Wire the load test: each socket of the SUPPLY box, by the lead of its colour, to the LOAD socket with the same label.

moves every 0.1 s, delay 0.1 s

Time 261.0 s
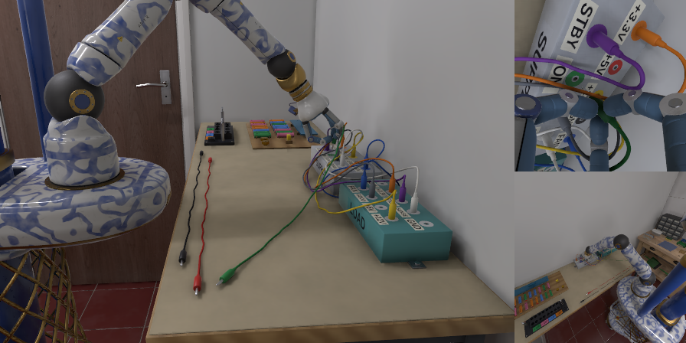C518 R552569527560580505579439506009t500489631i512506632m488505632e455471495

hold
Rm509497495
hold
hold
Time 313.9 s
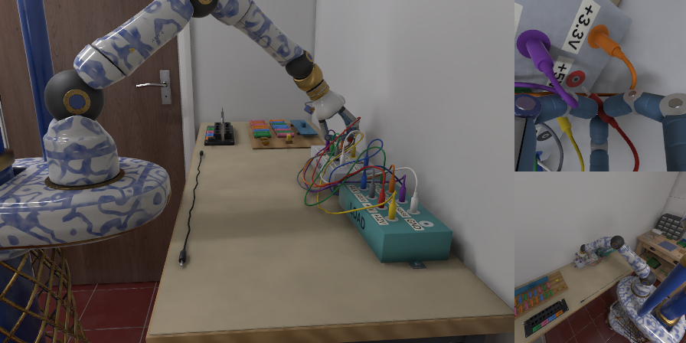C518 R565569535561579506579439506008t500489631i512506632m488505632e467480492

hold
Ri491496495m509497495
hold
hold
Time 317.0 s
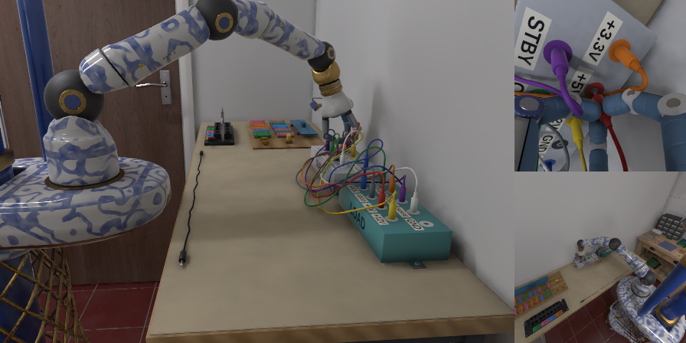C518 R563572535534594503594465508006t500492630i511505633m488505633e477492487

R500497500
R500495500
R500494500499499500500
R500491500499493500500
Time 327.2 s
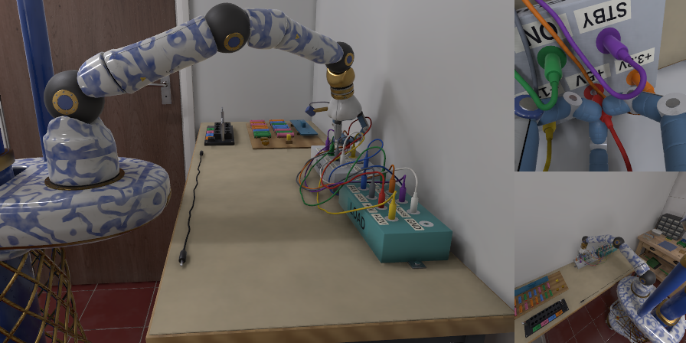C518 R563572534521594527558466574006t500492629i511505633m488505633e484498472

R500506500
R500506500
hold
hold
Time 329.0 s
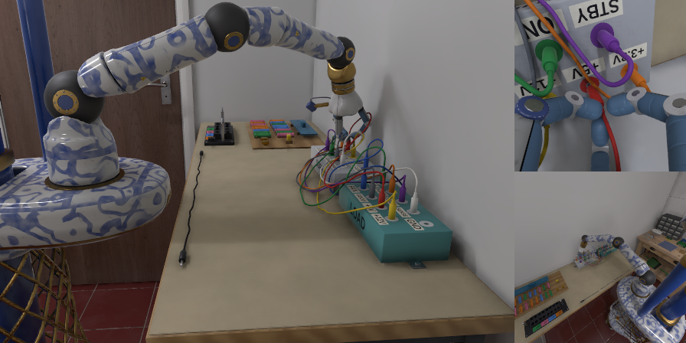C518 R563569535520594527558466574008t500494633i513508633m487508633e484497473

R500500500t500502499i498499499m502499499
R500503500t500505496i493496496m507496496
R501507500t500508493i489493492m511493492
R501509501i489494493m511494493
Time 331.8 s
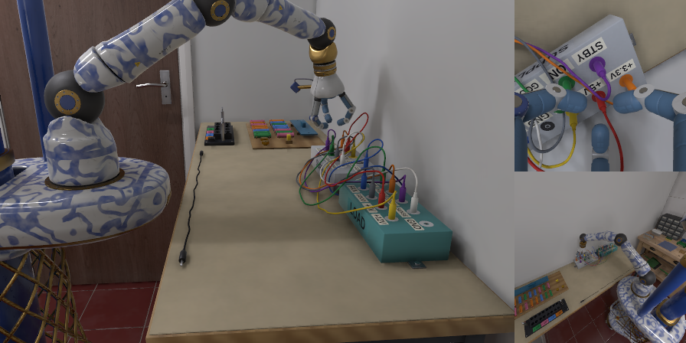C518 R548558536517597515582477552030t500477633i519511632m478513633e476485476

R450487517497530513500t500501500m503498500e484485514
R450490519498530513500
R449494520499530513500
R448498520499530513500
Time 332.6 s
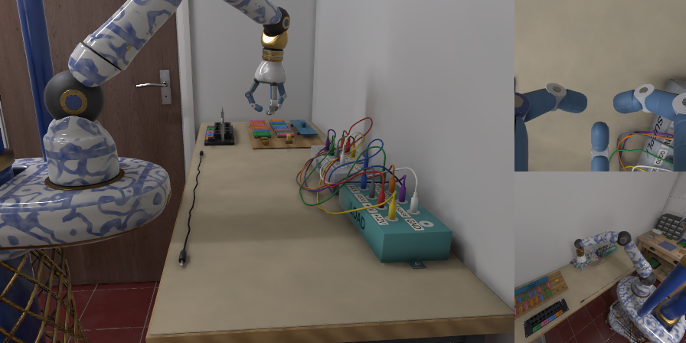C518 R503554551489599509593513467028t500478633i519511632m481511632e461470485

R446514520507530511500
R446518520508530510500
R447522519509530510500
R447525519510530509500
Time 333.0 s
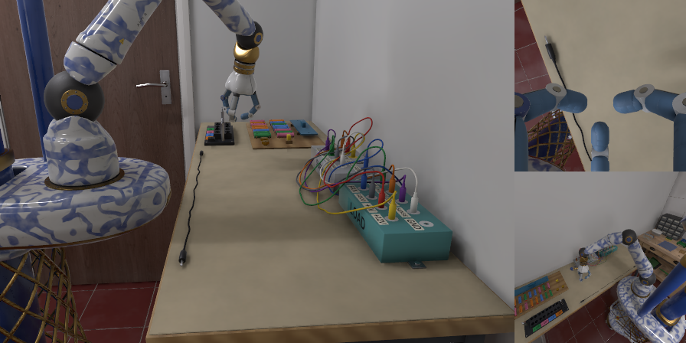C518 R480561560482595526567531432028t500478633i519511632m481511632e453464484

R448528519511530508500
R452531517510529508500
R464533513509526506500
R475532508508521504500
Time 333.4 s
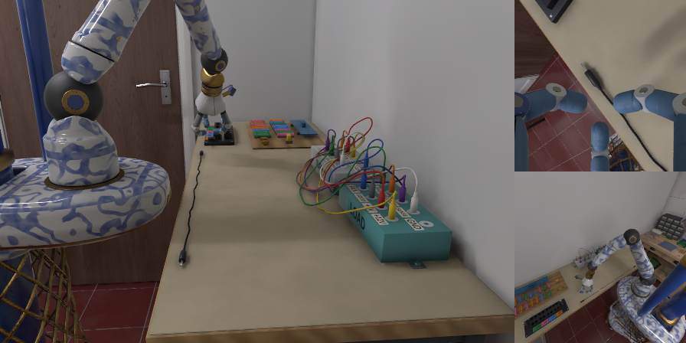C518 R459573568486588546528548417028t500478633i519511632m481511632e447461485

R487527503506514502500
R495522501504509501500
R499512501
R500504500
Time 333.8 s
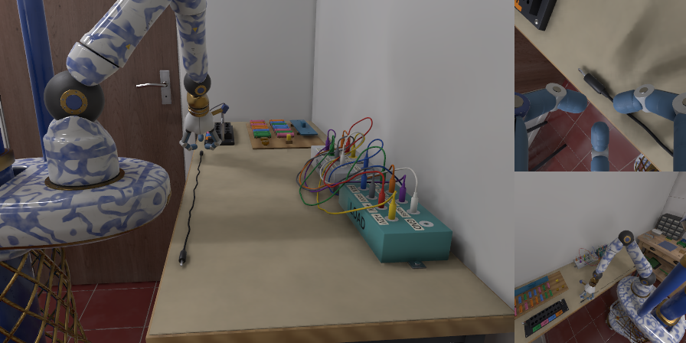C518 R454584570493584554510554417028t500478633i519511632m481511632e456467486

hold
hold
R500502503500501500500
R499504506
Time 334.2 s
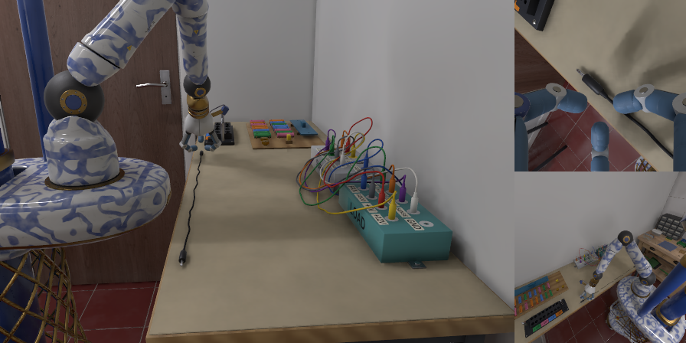C518 R454585570494584554510555417028t500478633i519511632m481511632e457468486

R498506510500501500500
R498507512500501500500
R498508513500502500500
R499509512
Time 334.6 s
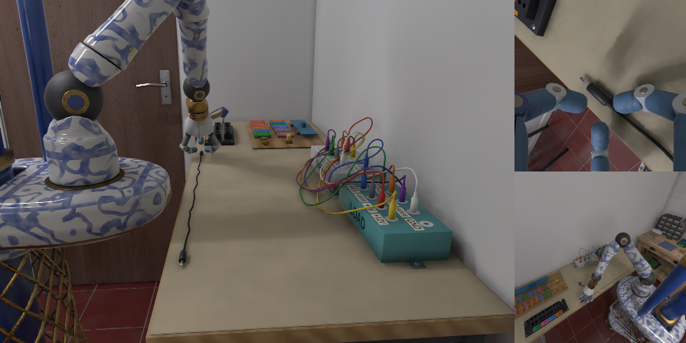C518 R454587574494584554508554417028t500478633i519511632m481511632e458470490

R499508509
R499507504
R499507501
R500507501
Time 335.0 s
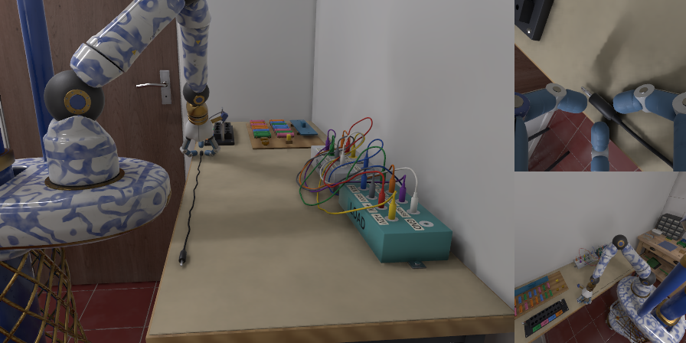C518 R453591577495584554507554416028t500478633i519511632m481511632e459473494

R500505500500501500500
Rt500502500i499500501m502500501
R500504501t500504500i497500501m504500501
Rt500504500m504500501
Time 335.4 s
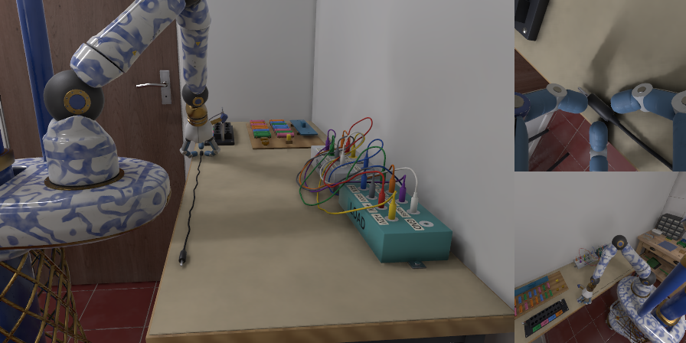C518 R453592577496584554507554416025t500479633i519509631m482508631e459474495

Rt500504500i496500501m504500501
Rt500504500i496500501m504500501
Rt500504500i496500501m504499501
Rt500504500i496500501m504499501
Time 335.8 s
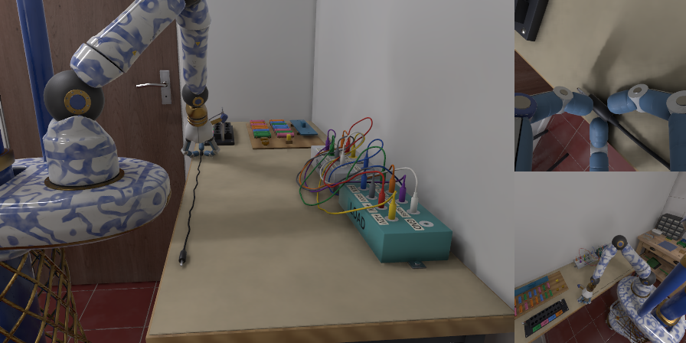C518 R453592577496584554507554416016t500484633i516507632m486507632e459474495

Rt500499500i495500501m504499501
Ri495499500m505499500
Ri495499500m500501500
Rt500502499i497501498m503501498
Rt500504498i495500497m506499497
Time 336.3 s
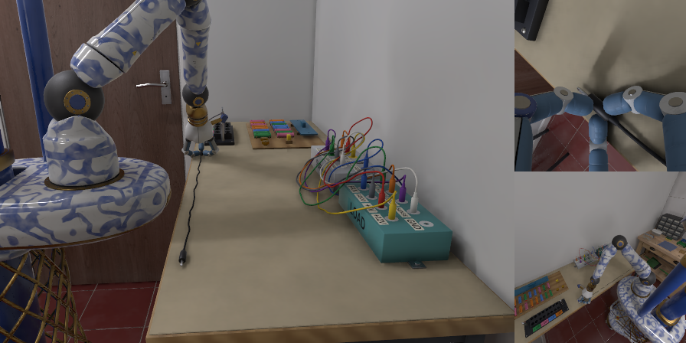C518 R453592577496584554507554416012t500484633i512504633m488504633e459474495

Rt500505498i494499496m507499496
Rt500503499i495500497m506499497
Ri494499497
Ri494499496m508498495
Rt500502500i493499496
R500502501
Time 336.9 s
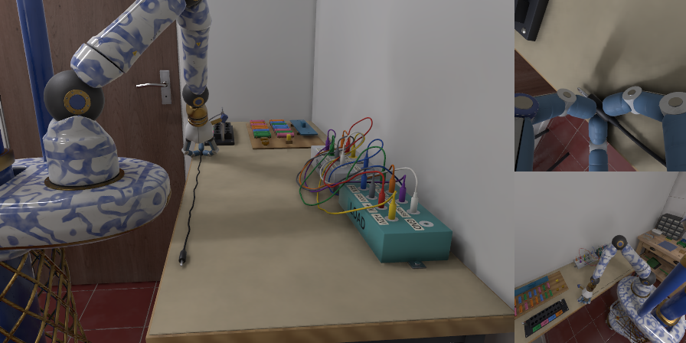C518 R453592577496584554507554416010t500487630i512505632m488504632e459474495

R500500501
R500496501
R500491500i492498495m509497494
R500487500500499500500
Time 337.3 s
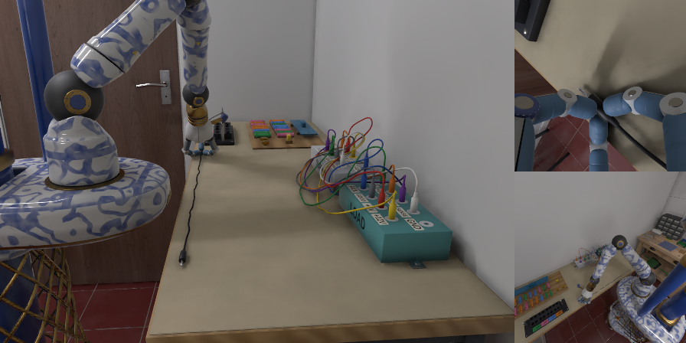C518 R453592578496584554507554416009t500488631i512505632m489505632e459474495

R500480500498497498500m509498494
R502472499496494495500m509498495
R509461495493489491500e451470500
R519454489490485489500t500500501e452472494
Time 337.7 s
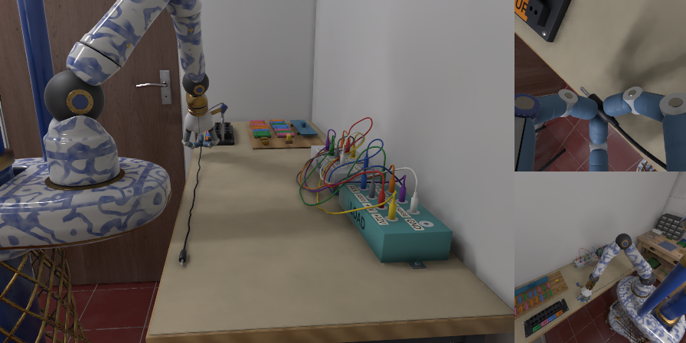C518 R453583577496585552512552415009t500488630i512505632m489505632e449466495

R531456481489484488500i492499495m509498494e465479490
R539463476489485488500e480487488
R544470473489485488500
R546475472489485488500
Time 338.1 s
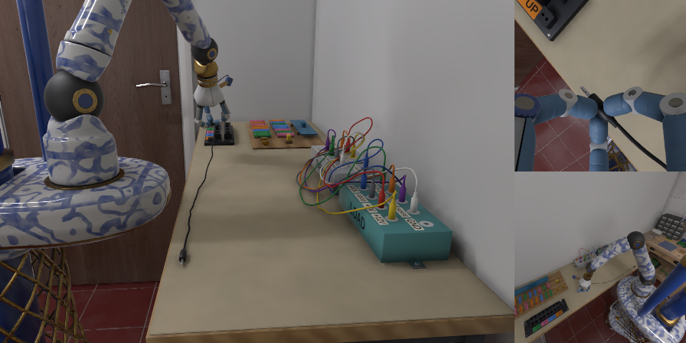C518 R465565570501592539539536415009t500488631i512505632m489505633e434457490

R548478471490486489500i491499495
R549481470490486489500m509499494
R548484469490486489500
R548486469490486489500m510499494
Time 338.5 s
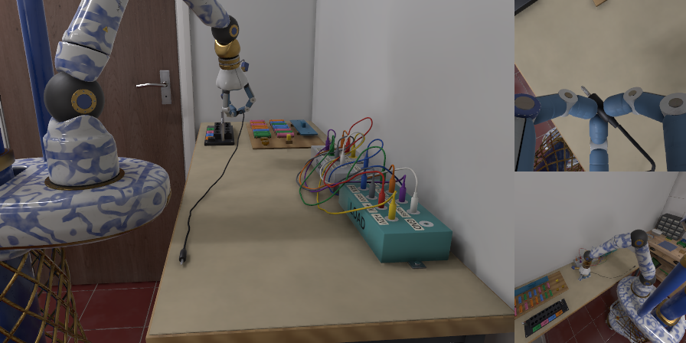C518 R486555558510596527561515423009t500488631i512506632m489505633e435455486

R548488469490486489500
R549491469490486489500
R549494469490487489500
R549496470491487489500
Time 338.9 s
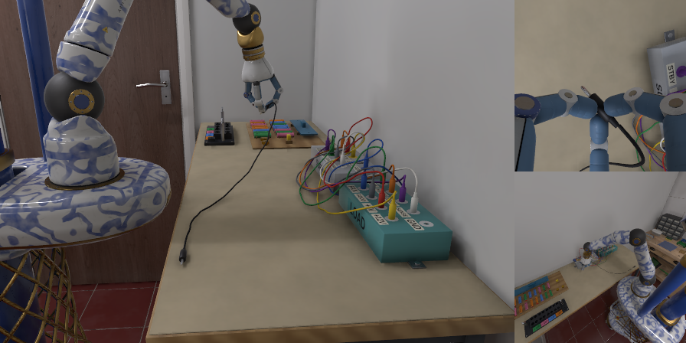C518 R507550544521596516577494437009t500488631i512506632m489505633e439457485

R549498469491486489500
R549500469491486488500m510499493
R548504469491486488500
R548507469490486489500
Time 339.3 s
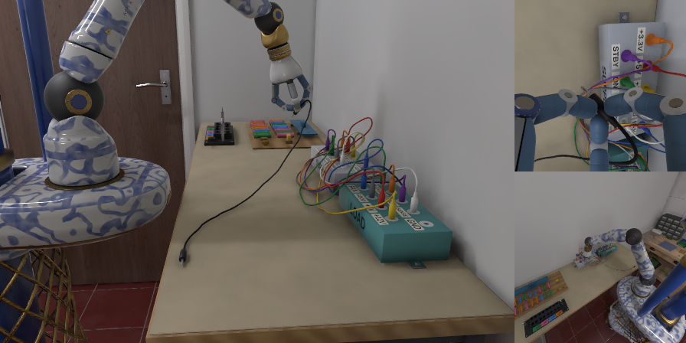C518 R529549531534594509586473456009t500488631i512506632m489505633e446460483

R548509469490486489500t500499500
R548512470491486488500t500499501
R546517470491486488500
R543521472491486488500i491498494
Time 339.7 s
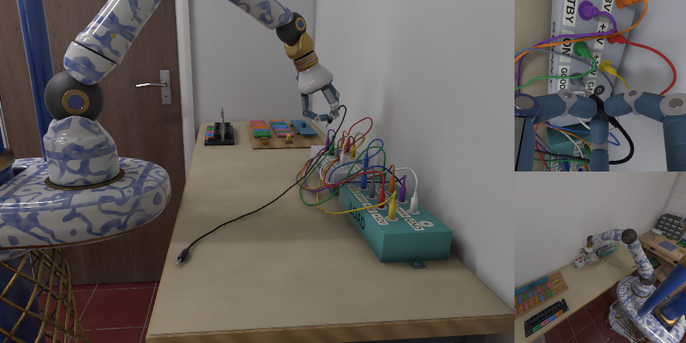C518 R551553518547588505587455480009t500487631i512506632m489505632e455465482

R532527479492487489500
R520530487494490491500
R509527495496493494500t500504498i492496495m508496495
R502521499497496496500
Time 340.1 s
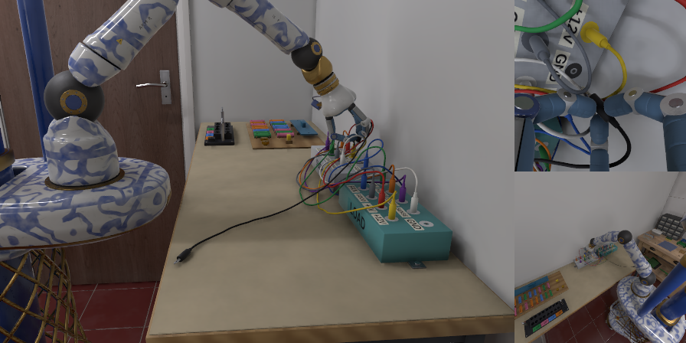C518 R566564508559581505581441502009t500487632i512506632m489505632e463471482

R499511500
R499504501m509497495
Rt500502499
Ri491496495
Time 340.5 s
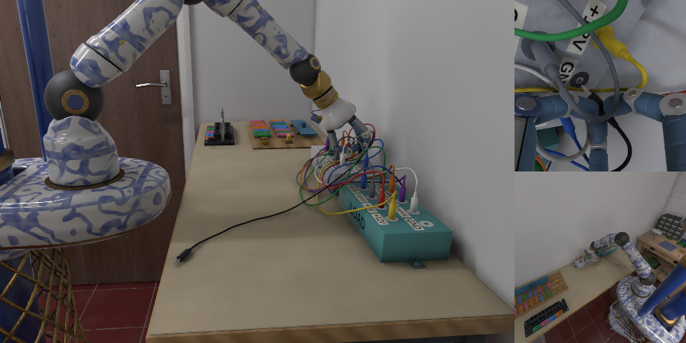C518 R566569508561579505578438506007t500490630i512505632m489504633e464474485

hold
hold
Rm510497494
Rt500501500
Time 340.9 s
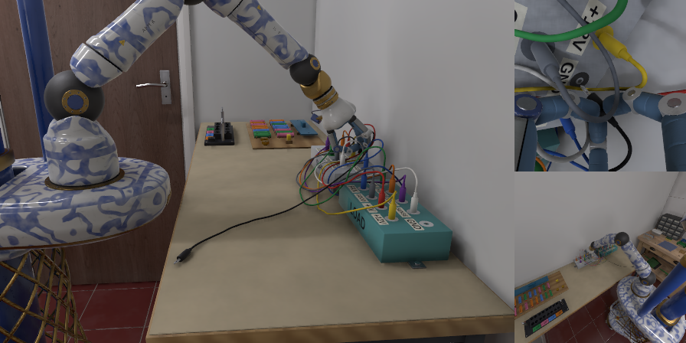C518 R566569508561579505579438506007t500491629i512505633m489504633e464474485

hold
hold
hold
hold
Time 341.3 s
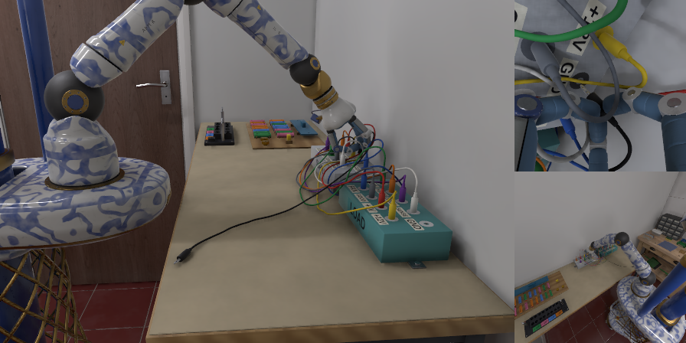C518 R566569508561579505579438506006t500491629i512505633m489504633e464474485

R502503500
R504506499
Rt500501501
R501501500
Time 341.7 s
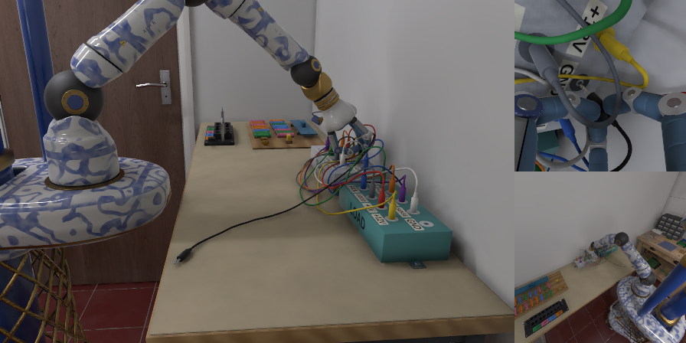C518 R567571508561579505579438506006t500491629i512505633m489504633e465475485

R500501500i490497494
R500503500
R500503500
R499503500
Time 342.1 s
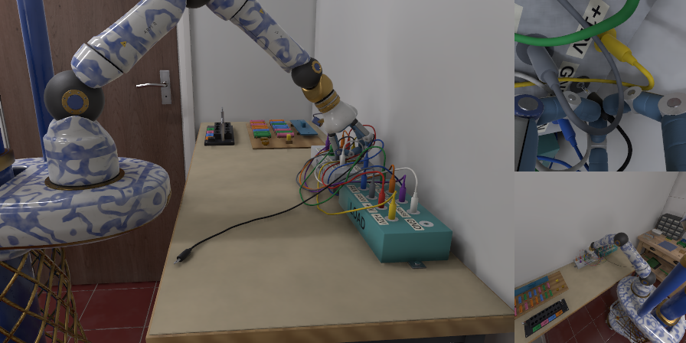C518 R568572508561579505579438506006t500492629i512505633m489504634e466475485

hold
R500501500
hold
hold
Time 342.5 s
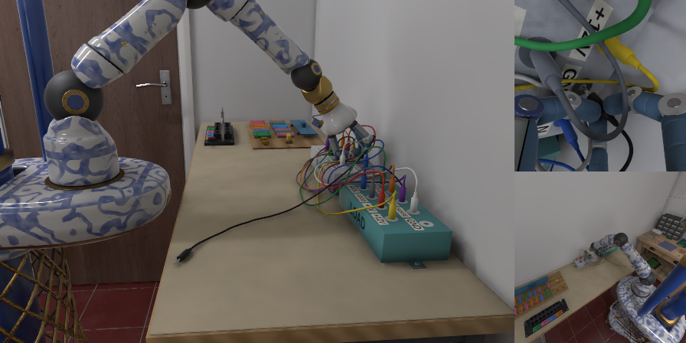C518 R567572508561579505578438506006t500492629i512505634m489504634e466476486

hold
R499500500500500506500
R498499501499500512500
R497499500499500514500t500501500m510496493
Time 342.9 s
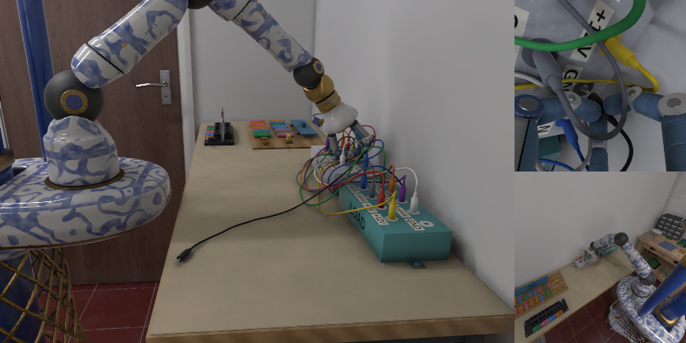C518 R567572508557582504582443506006t500492629i512505634m489504634e467476484

R496498501500500514500
R496499501500500514500
R497499501499500513500
R498500501500500509500i490496494m511497493
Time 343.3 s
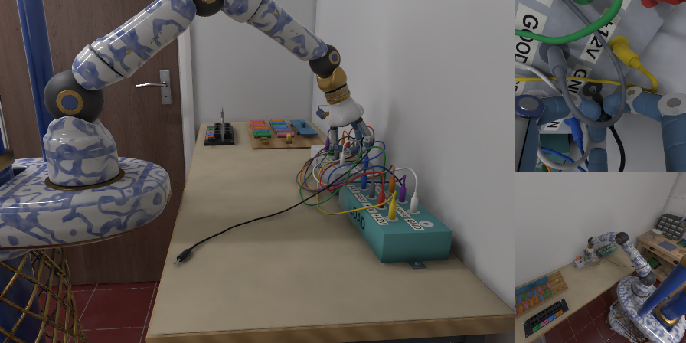C518 R565572508539592503592461507006t500492630i512505633m489503634e472480477

hold
hold
hold
hold
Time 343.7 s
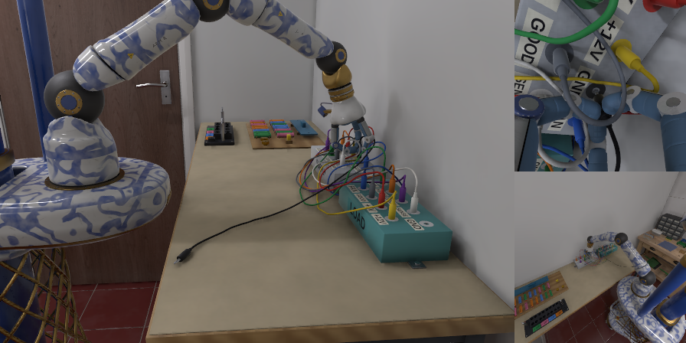C518 R565572509534594503594466507006t500492630i512504633m488503634e474482476

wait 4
Rt500503499i488496493m513496492
Rt500504497i486495490m515494489
R500503501t500505497i485495490m516494489
R500505501
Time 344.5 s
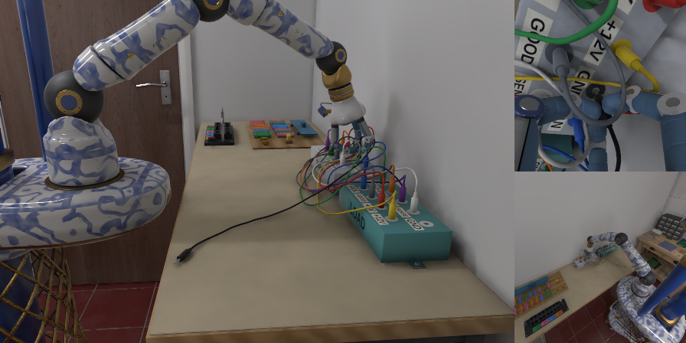C518 R565572509534594503594466507006t500492630i512504634m488504634e474482476

R500506500
R500507500
R500506500
Rm516493488
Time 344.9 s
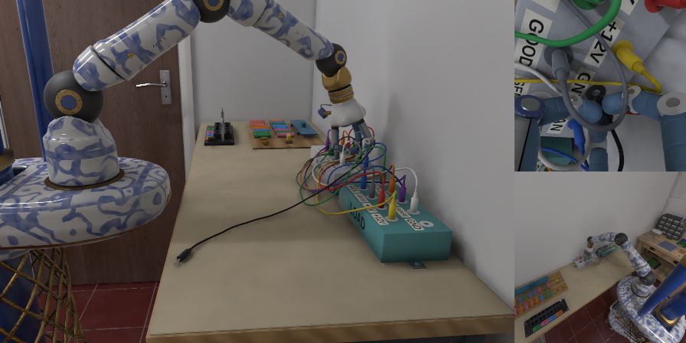C518 R565573509534594503594466507005t500493629i512504634m488504634e475483476

hold
hold
Rt500503499i486495491m515494490
R500501500t500498501i492499495m508498494
R500498500t500492503i500503498m500502497
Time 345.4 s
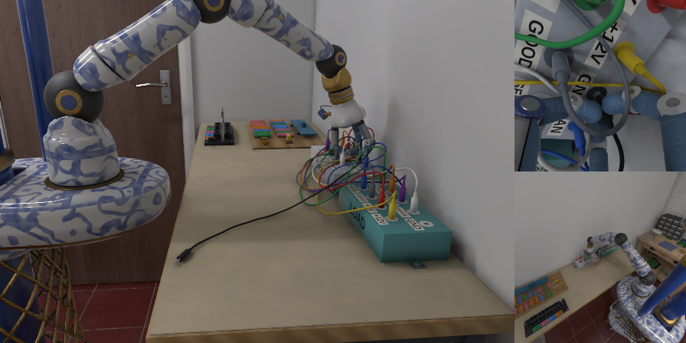C518 R565574509534594503594466507005t500493629i512504634m488504634e475483476

R501495500t500491503i502504499m497504498
R502491500i503505499m497504498
R502489500t500503501i500502500m501502499
R502492500i500501500m500501500
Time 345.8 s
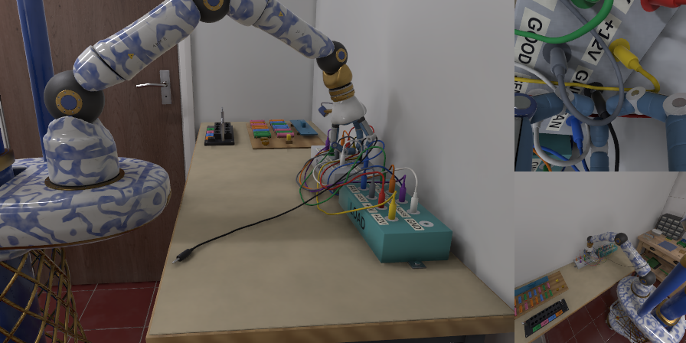C518 R565571509534594503594466507015t500485632i514508632m486507632e475483476

R501496500t500505500i500500501
R501498500t500505500i501500500
Rt500504500
Rt500504500
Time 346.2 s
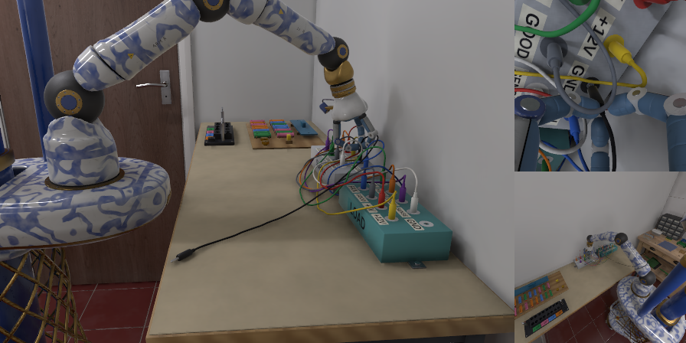C518 R566570509534594503594466507010t500492632i514508633m487508632e475483476

Rt500505500
Rt500505500
Rt500505500
R500503500t500502498i497498499m503498499
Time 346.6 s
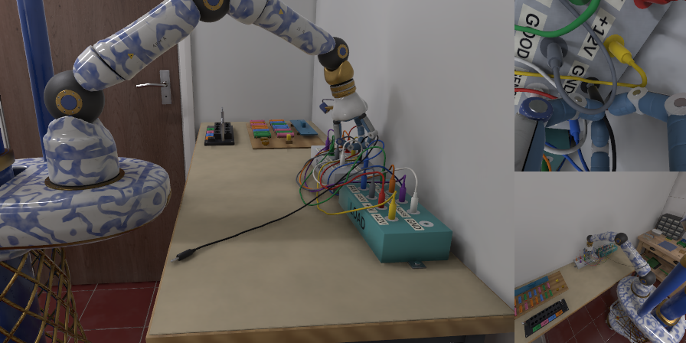C518 R566570509534594503594466507007t500497633i514508632m487508632e475483476

R500507500t500505496i492495496m508496496
R500509500t500507494i488493493m512493493
R501510500i490494493m510494493e504505496
R501512499t500505497i491495494e505506496
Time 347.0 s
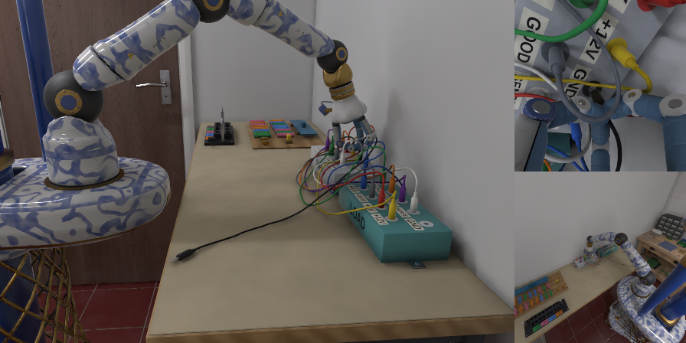C518 R565571509534594503594466507000t500501629i510506630m491506630e475483476

R502515499e504507499
R502518500e505508501
R502520499e505508501
R502520499e505508501
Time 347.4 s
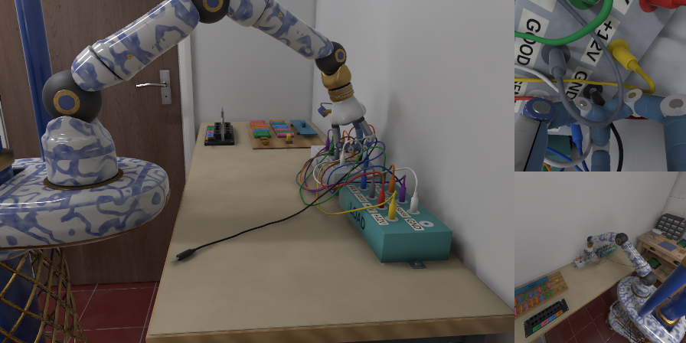C518 R565572509535594503593465507001t500502627i510506629m491506628e475483475

Rt500503500m508494497e505508501
R503514499t500498502i494496498m506496499
R503508499t500489505i499499502m500499503
R503503499t500484506i503501504m497501505
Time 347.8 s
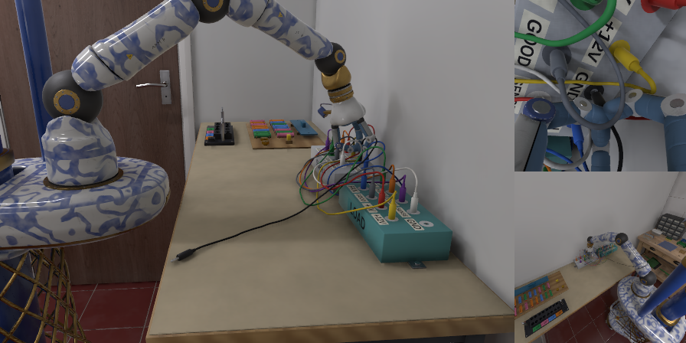C518 R565572509535594503593465507000t500501627i510506628m490506628e475483476

R502499499t500483506i503503504m497503504
R501498500t500486505m496504504
R501497500t500493502m497503503
Rt500500501m498502502
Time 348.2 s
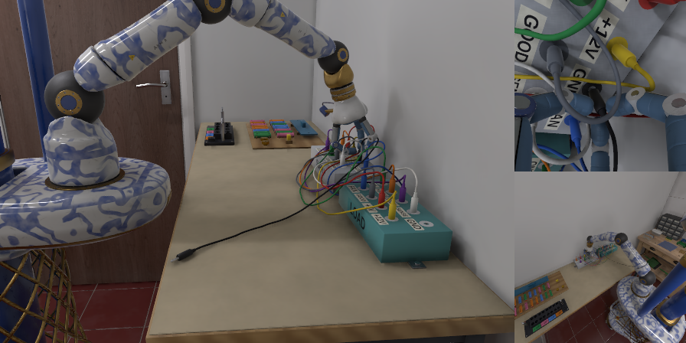C518 R566572509534594503594466507015t500483633i513508632m487507632e475483475

R500498500t500502500
Rm499500500
Rm500499500
Rm501499499
R500498500
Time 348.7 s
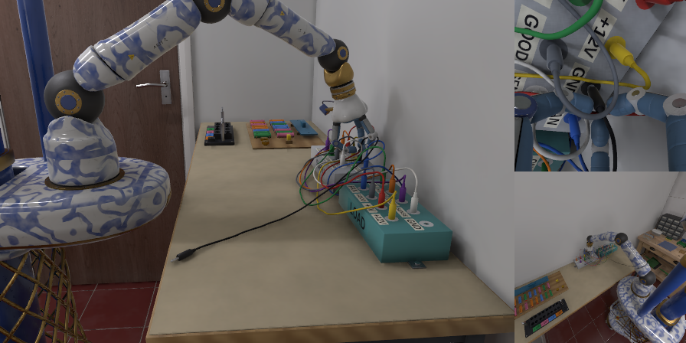C518 R566571509534594503594466507016t500484633i513508633m486508633e475483475

R500496500t500503500i498498500m503498499
R500496500t500505500i496497500m505498500
Rt500505500i496497500m504498500
Rt500505500i495498500m504498500
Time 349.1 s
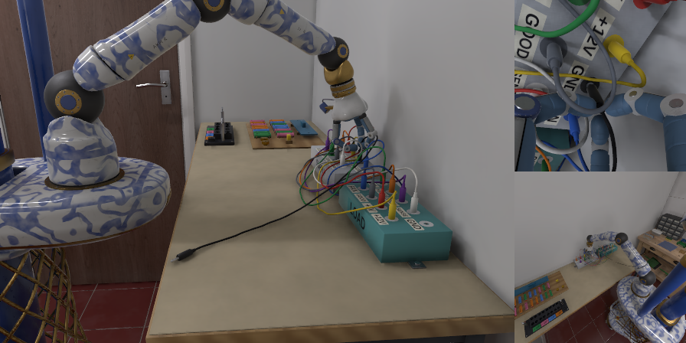C518 R566570509534594503594466507008t500488633i511506633m490506633e475483475

Rt500505500i495498500m504497500
Rt500505500i495498500m504497500
Rt500505500i495497500m505497500
R499505500t500506499i494497499m506497499
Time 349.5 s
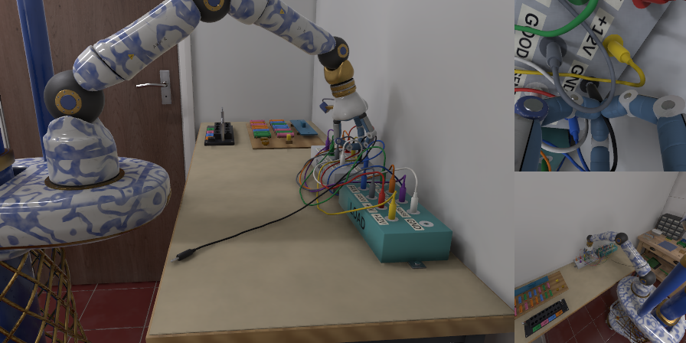C518 R566569509534594503594466507001t500493633i508504634m492504634e475483475

R499509500t500506499i498499498m502499498
R500512500t500506495i491495493m509495493
R500515499t500510492i484490487m515491487
R500518499t500513489i480486482m520487482
